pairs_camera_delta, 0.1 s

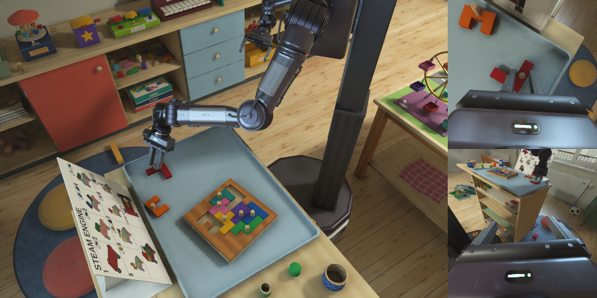R 137 -444 1626, -37 86 -36, -93 -37 8, 110. L -259 57 1315, -24 91 35, -83 -38 41, 29. Base. Camera 1036, -5 -67 -74

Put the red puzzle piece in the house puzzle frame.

R: position x=+0 y=+0 z=+0 | L: position x=+0 y=+2 z=+3 rotation rx=+0.1 ry=+0.0 rz=+0.0 grip=-21 | base forward=+0 left=+0 turn_left=+0.0
